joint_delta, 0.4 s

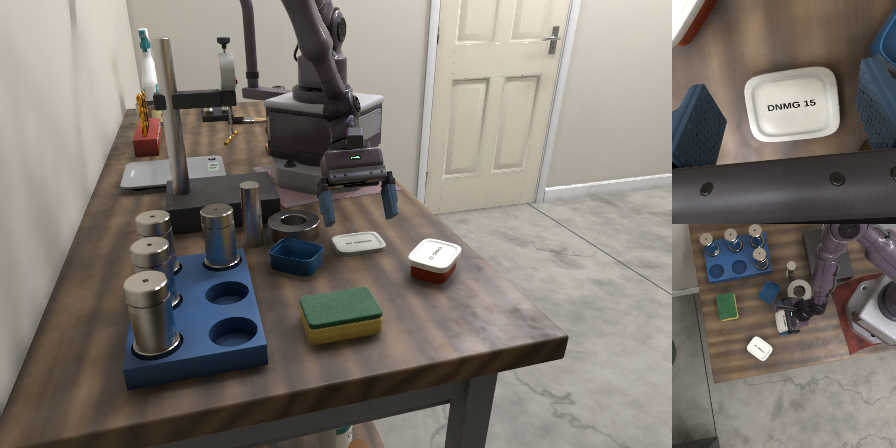R joints -9 50 29 137 12 -39 144, 275 232 63, 42 42 -80, 71 -70 0, 94. Camera 940 559 400, -79 -44 -43, -49 87 0

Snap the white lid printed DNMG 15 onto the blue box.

R495578483469477456493500
